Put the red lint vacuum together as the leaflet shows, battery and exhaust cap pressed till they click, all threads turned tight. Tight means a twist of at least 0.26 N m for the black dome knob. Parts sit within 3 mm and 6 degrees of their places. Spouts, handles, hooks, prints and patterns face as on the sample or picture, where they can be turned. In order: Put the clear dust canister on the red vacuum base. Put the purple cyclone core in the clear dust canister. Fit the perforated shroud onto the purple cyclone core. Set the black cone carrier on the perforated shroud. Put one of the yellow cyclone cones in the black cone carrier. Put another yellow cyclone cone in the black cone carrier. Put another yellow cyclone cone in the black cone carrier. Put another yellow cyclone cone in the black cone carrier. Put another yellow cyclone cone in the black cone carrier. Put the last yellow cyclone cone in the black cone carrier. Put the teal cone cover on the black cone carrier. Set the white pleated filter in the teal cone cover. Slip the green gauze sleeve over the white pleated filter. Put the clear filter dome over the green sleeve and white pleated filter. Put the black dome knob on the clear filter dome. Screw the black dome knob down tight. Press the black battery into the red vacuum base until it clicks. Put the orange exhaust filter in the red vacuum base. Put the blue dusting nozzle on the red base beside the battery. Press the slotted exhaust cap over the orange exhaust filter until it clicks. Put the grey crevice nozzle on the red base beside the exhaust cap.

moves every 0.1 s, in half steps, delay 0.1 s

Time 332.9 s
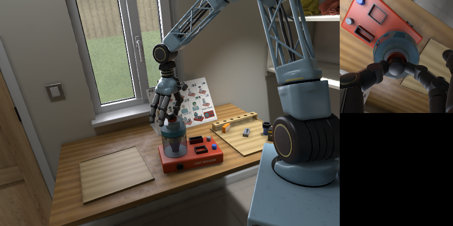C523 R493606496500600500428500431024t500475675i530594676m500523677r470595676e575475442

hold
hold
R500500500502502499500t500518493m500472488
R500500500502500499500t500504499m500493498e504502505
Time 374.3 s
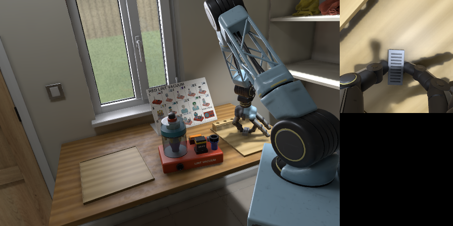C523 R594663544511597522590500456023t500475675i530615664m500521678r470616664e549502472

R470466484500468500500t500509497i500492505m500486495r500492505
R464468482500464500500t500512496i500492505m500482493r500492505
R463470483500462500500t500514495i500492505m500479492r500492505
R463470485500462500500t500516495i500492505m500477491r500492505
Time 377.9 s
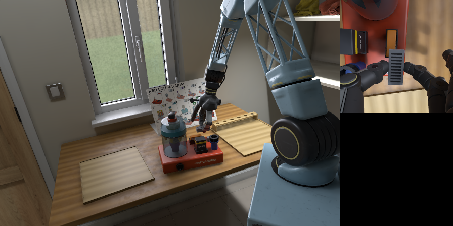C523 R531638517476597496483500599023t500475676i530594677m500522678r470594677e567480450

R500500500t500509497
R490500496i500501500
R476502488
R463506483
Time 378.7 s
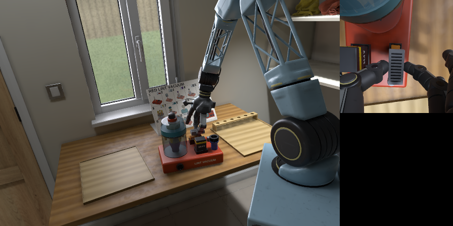C523 R522640513476597496483500599024t500475676i530595677m500522678r470593676e562481449

R495508498
R500508500
R501508502
R500512500
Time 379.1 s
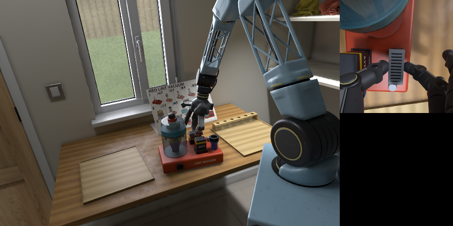C523 R520642512476597496483500599024t500475676i530595677m500522678r470593676e562481451

R500516500
hold
R500504500
hold
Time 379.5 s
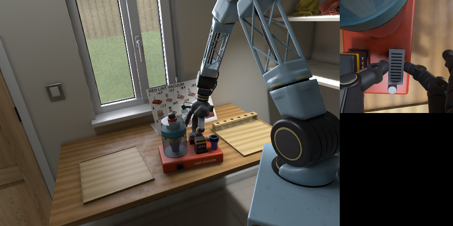C523 R520644512476597496483500599024t500475676i530595677m500522678r470593676e561482452

hold
R500508500t500512496i500501499m500481493r500502500
R500514500t500513495i500500499m500479492
R500518500t500514495r500501500
R500516500r500499500
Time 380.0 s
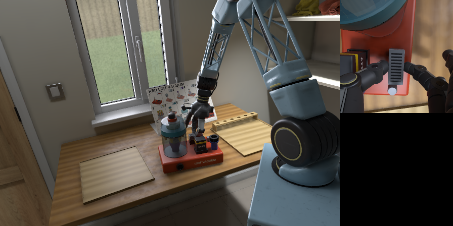C523 R520646512476597496483500599023t500475676i530595676m500522678r470595676e561483453

R502514499t500517494m500475490
Rt500519493m500471487
Rt500522492m500466485
Rt500524490m500463482
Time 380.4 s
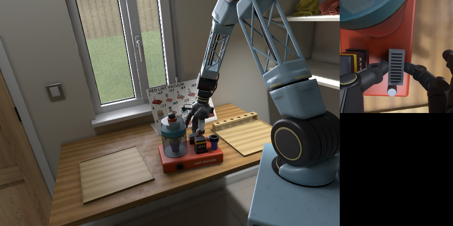C523 R520646512476597496483500599022t500475675i530594676m500521677r470594676e561484454

R500514500t500528487m500457477
R500518500
R500522500t500528488
R500524500m500458478
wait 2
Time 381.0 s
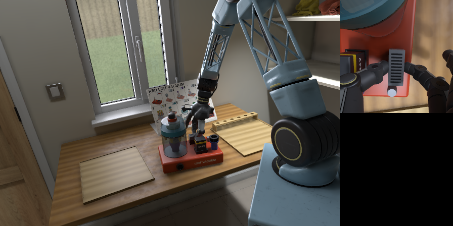C523 R520647512476597496483499599022t500476674i530594676m500521677r470594676e561484454

R502514499
R502506499
R502500499
R502494499
R502494499
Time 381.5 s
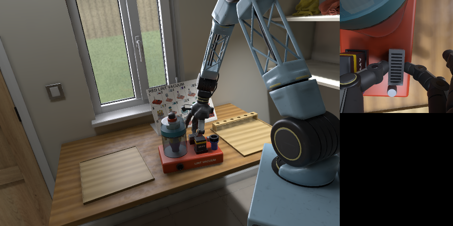C523 R520646512476597496483500599022t500476675i530594676m500521677r470594676e561484454

R502494499
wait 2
R502498499t500515495m500477491
R502502499t500500499m500499500
Rt500499500m500501500
R500504500
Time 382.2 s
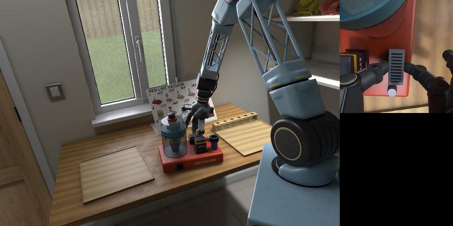C523 R520646512476597496483500599023t500475675i530594676m500522678r470594676e561484454

Rt500499500
R500502500i500502499m500501500r500502499
Rt500495500i500506498m500505500r500506497
Rt500492500i500517491m500508500r500516492
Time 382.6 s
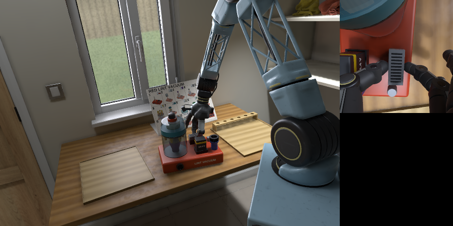C523 R520646512476597496483500599028t500473675i530595675m500524678r470595676e561484454

Ri500520489r500517491
Rt500497500i500519488m500503500r500516490
R500496500t500501500i500516488m500499500r500517487
R502482499t500503500i500509492m500494499r500512490
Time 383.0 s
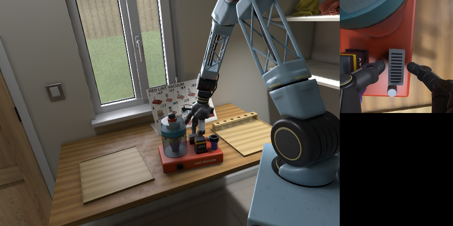C523 R520647512476597496483500599041t500466675i530617664m500531678r470613666e561484454

R506464500t500512497i500500499m500481494r500503497
R524452501t500501500i500503497m500499500r500504497
R545452505501500497500t500505499i500501500m500494499r500501499
R575466508500500496500t500496502i500504497m500509503r500503497
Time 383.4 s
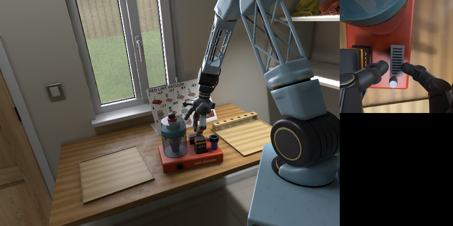C523 R524639512476597496483500599025t500472674i530622659m500521676r470623658e563481449

R596482507500500494500m500506502
R610490508500500494500r500505496
R612492509501500491500r500505496
R612492508501500491500
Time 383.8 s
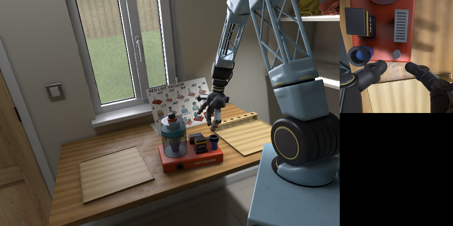C523 R544635514480598497483500599034t500470676i530625657m500528678r470621660e570477445

R612494508501502491500
R612492509501502493500
R612492509501500493500
R612492508501500491500
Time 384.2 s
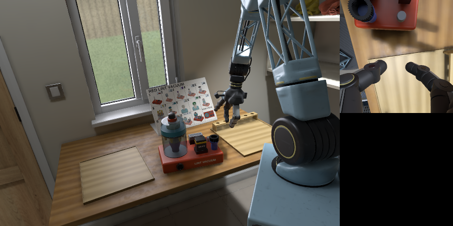C523 R567633516485599498484499599035t500469676i530625657m500528678r470624657e577475444

R610492508501500491500
R610492510501500493500
R612492509501500493500
R612492509501502491500
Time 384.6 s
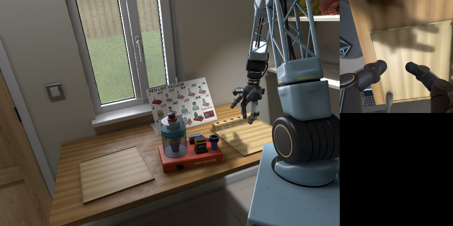C523 R594631518490599499484500599035t500469676i530625657m500528678r470625657e585475444

R610492508501502491500
R610492508501500491500
R612492509501500493500
R610492510501500493500
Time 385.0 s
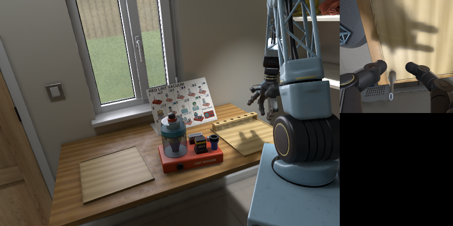C523 R614630519495600499484500599035t500469676i530625657m500528678r470625657e589476445

R610494508501502493500
R596500507501502493500
R580508505500500494500
R549518503500500496500
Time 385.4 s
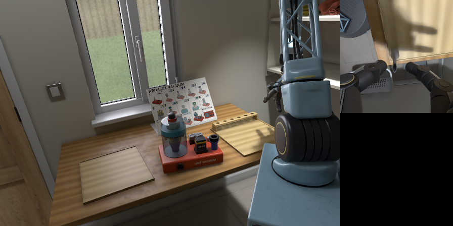C523 R636629521498600500485500599035t500469676i530625657m500528678r470625657e596478449

R521524504
R504518500501500497500
hold
hold
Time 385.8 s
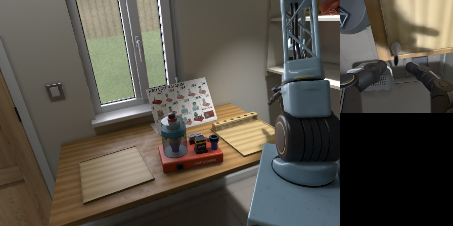C523 R641633521500600500485500599035t500469676i530625657m500528678r470625657e598481453

hold
R500500500
R500504500
R499516498
R498530496
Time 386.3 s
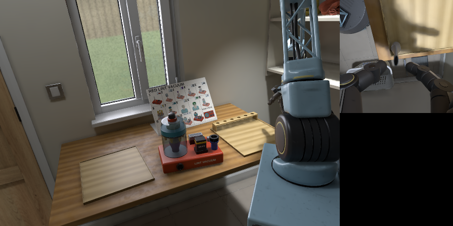C523 R641633521500600500485500599035t500469676i530625657m500528678r470625657e598481453

R498544496
R499552498
R500556500
R500552500t500502500m500498500
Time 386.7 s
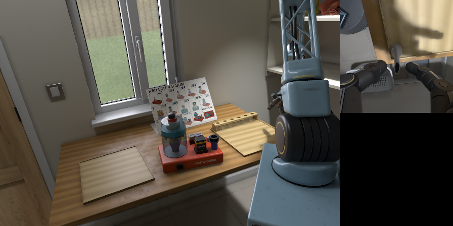C523 R640642521500600500485500599035t500469676i530625657m500528678r470625657e600484458

R499544498t500505500m500495500
R499534498
R500518500t500505500m500495500
R500506500t500505500m500495500
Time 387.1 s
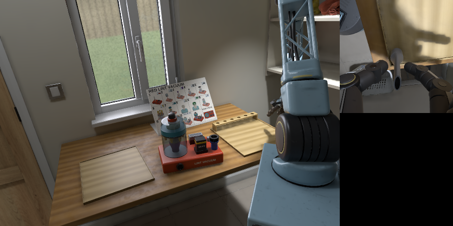C523 R640651521500600500485500599028t500473676i530625657m500525678r470625657e602489464

Rt500505500m500495500
Rt500505500m500495500
Rt500505500m500495500
Rt500505500m500495500
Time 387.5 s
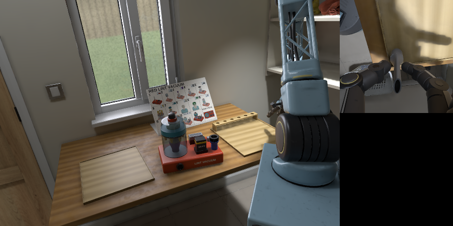C523 R640652521500600500485500599018t500478676i530625657m500519678r470625657e603489464

Rt500505500m500495500
Rt500505500m500495500
Rt500505500m500494500
Rt500502499i500499501m500495498
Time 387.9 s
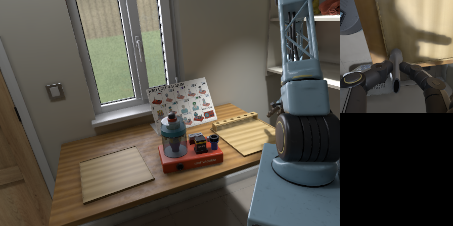C523 R640652521500600500485500599008t500483676i530625657m500514679r470625657e603489464

Rt500505497i500494505m500490495r500497503
Rt500509496i500493506m500485493r500493506
Rt500509496i500493506r500492506
Rt500510496i500492506r500492506
Ri500492506r500492506
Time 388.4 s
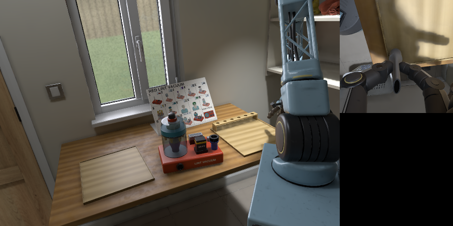C523 R640652521500600500485500599006t500484676i530619662m500513678r470619662e603489464

Ri500492506r500492505
Ri500492505m500485494r500492505
Ri500492505r500492505
Ri500492505r500492505
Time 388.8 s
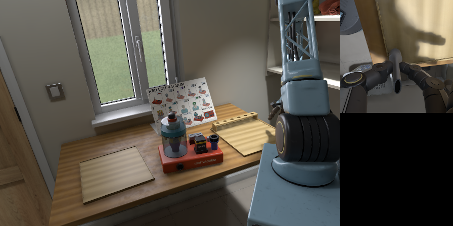C523 R640652521500600500485500599005t500484675i530610669m500513678r470609669e603489464

R500496500i500492504r500492505
R496484500r500492504
R488470498500504500500
R466466497500516500500i500496502r500496502
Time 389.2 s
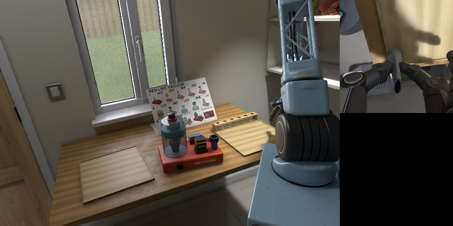C523 R640651521500600500485500599005t500484675i530600674m500513678r470600674e602488463

R444472495500526500500i500496502r500497501
R426480494500534500500
R421484492500538500500
R417484493500538500500
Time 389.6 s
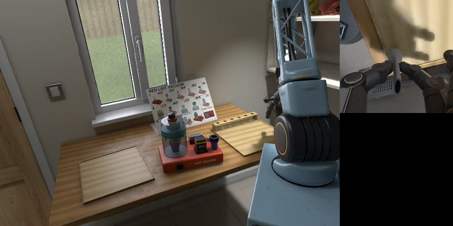C523 R628645520500600501505499600005t500484675i530595676m500513678r470595676e590483458

R417484493498538501500
R417484493500538500500
R416486492501538502500
R417484493501538502500
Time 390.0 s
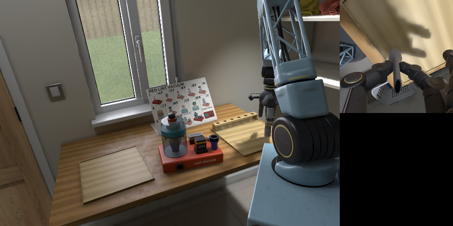C523 R613642519501600500529499596005t500484675i530595676m500513678r470595676e581481454

R420484495500538500500
R417484493498538501500
R416484492498538501500
R417484493500538500500
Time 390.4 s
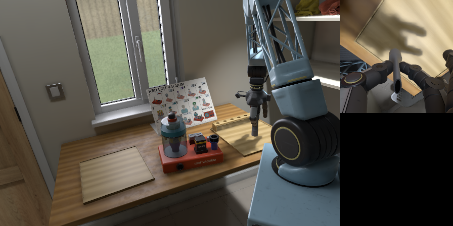C523 R595639518501600500555499584005t500484675i530595676m500513678r470595676e569479449

R417486493500538500500
R417484493500540500500
R418484495500540500500
R417484493500538500500
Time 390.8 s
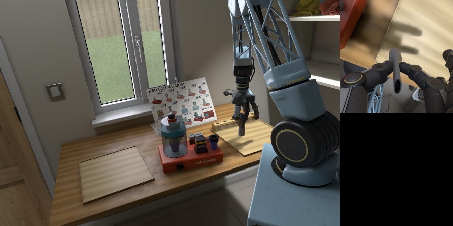C523 R578635516501600500576499565005t500484675i530595676m500513678r470595676e558478443

R417486493501538502500
R417484493501538502500
R420484495500538500500
R423486493500536500500
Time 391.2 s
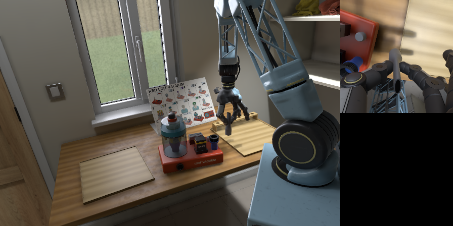C523 R561632515501600500591499541005t500484675i530595676m500513678r470595676e549478436

R430488494500532500500
R451494497500524500500
R469504498500514500500
R487506499
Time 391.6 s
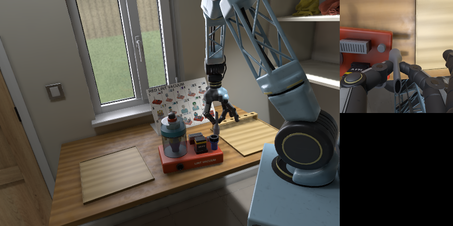C523 R546630514502600500598498518005t500484675i530595676m500513678r470595676e540479431

hold
hold
hold
R485502500
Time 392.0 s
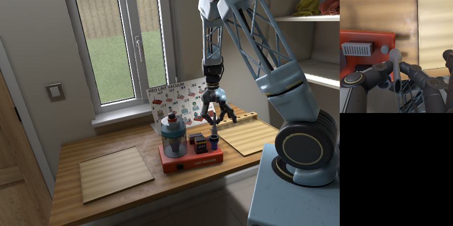C523 R545630514502600500599498517005t500484675i530595676m500513678r470595676e539479431

R469502498
R462502496
R466502497499498498500
R480504500
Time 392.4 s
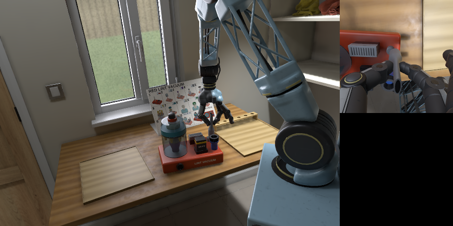C523 R540631513502600500599498517005t500484675i530595676m500513678r470595676e537480431

R492508501500500500500
R500510500
R502510499
R499512498
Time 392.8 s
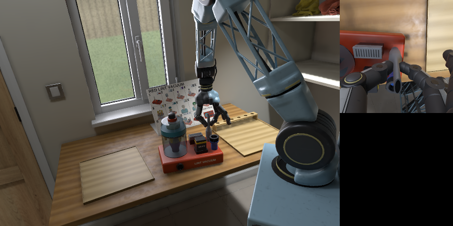C523 R538632514503600500598498517005t500484675i530595676m500513678r470595676e535481431

R500514500
R500510500
hold
hold
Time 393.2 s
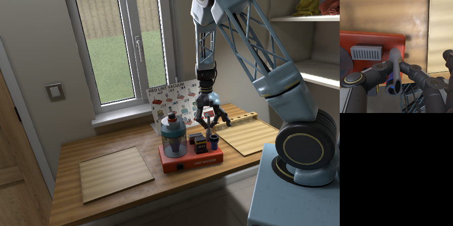C523 R537635513502600500598498517005t500484675i530595676m500513678r470595676e534482433

hold
R500506500
R500514500
R500518500
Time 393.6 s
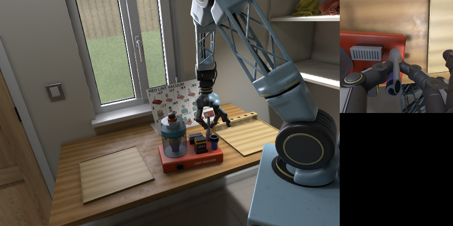C523 R537635513502600500598498517005t500484675i530595676m500513678r470595676e534482433

R501516502t500507497m500489495
R500512500t500502499m500496498
R500508500t500499500m500501500
hold
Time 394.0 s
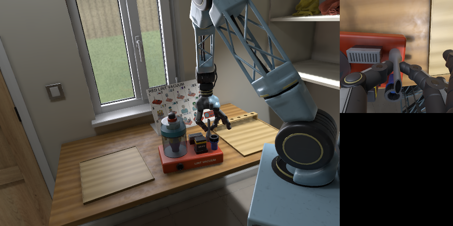C523 R537639514502600500598498517006t500483675i530595676m500513678r470595676e533484435

Rt500499500m500501500
Rt500499500m500501500
Rt500497500m500503500
Rt500492500i500510495m500508500r500510495
Rt500489500i500517491m500510500r500519489
Rt500491500i500523486r500520488
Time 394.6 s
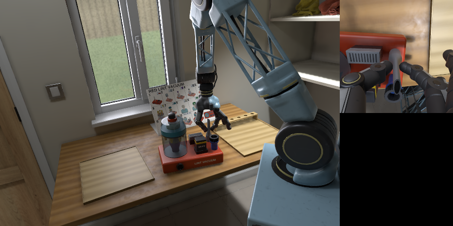C523 R537639514502600500598498517014t500480676i530596676m500517678r470596675e533484435

Rt500496500i500519487r500519487
Ri500511492r500513491
Ri500507494r500508494
R500496500t500499500i500504496m500502500r500504496
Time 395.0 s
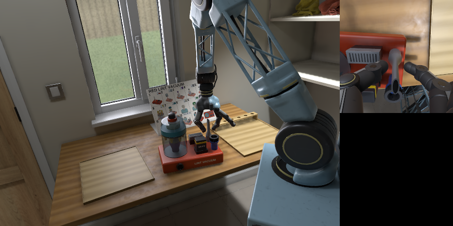C523 R537639514502600500598498517029t500472676i530620661m500525678r470620661e533484435

R500480500t500495500m500506500
R499458498t500492500i500502498m500509500r500504496
R499430498t500489500m500511500r500505496
R502410499t500488500m500511500
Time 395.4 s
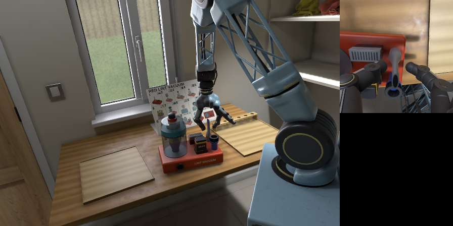C523 R537633513502600500598498517041t500467676i530624657m500531678r470620661e536481430

R507404501t500487500m500512500r500504496
R517412504t500487500m500512500r500501499
R538448508t500488500m500511500
R558486510t500492500
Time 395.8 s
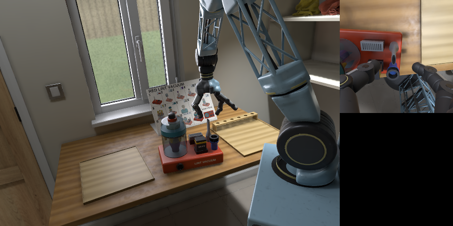C523 R539616514502600500598498517064t500455676i530625657m500543678r470624657e543475422

R556514509
R538518508
R517512504
hold
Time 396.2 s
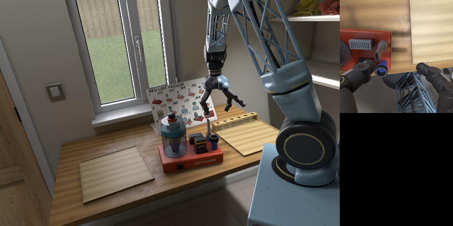C523 R549616515502600500599498517078t500448676i530625657m500550678r470625657e546474425

hold
hold
hold
hold
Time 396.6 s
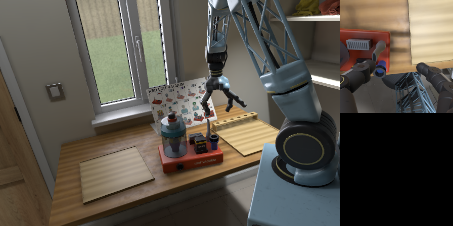C523 R550616516502600500598498517079t500448676i530625657m500550678r470625657e546475425

hold
hold
hold
hold
